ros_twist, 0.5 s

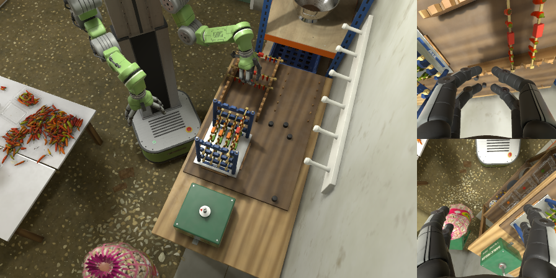R 441 -127 255, 0 0 -100, 0 100 0, 126, tips 18 -74 147, 18 74 147, -18 74 147, -18 -74 147. L 400 393 180, 29 15 -94, -47 88 0, 16, tips 18 16 147, 18 -16 146, -18 -16 146, -18 16 147. Base. Camera 1180 -143 1373, -42 17 -89, 38 92 -1

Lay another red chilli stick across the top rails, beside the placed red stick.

right_twist: {linear: {x: 0.001, y: 0.000, z: 0.000}, angular: {x: 0.00, y: 0.00, z: 0.00}}
right_gripper: {position: 0.126}
right_thumb: {thumb_x: 0.000, thumb_y: 0.000, thumb_z: 0.000}
right_index: {index_x: 0.000, index_y: 0.000, index_z: 0.000}
right_middle: {middle_x: 0.000, middle_y: 0.000, middle_z: 0.000}
right_ring: {ring_x: 0.000, ring_y: 0.000, ring_z: 0.000}
left_twist: {linear: {x: -0.095, y: 0.080, z: -0.105}, angular: {x: 0.00, y: 0.00, z: 0.55}}
left_gripper: {position: 0.016}
left_thumb: {thumb_x: 0.000, thumb_y: 0.000, thumb_z: 0.000}
left_index: {index_x: 0.000, index_y: 0.000, index_z: 0.000}
left_middle: {middle_x: 0.000, middle_y: 0.000, middle_z: 0.000}
left_ring: {ring_x: 0.000, ring_y: 0.000, ring_z: 0.000}
cmd_vel: {linear: {x: 0.000, y: 0.000}, angular: {z: 0.000}}
